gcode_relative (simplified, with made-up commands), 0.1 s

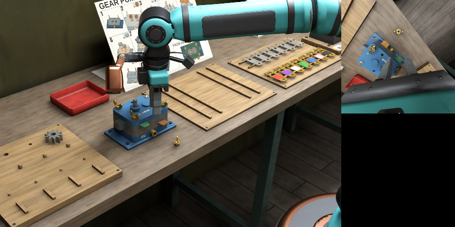R 690 -143 121, 0 1 -100, 3 100 1, 32. Camera 937 951 795, -22 -82 -53, -97 24 3

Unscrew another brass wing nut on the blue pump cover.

G91 G1 X13.8 Y-4.2 Z-1.6 A0.1 B0.0 C-11.5 S32.2
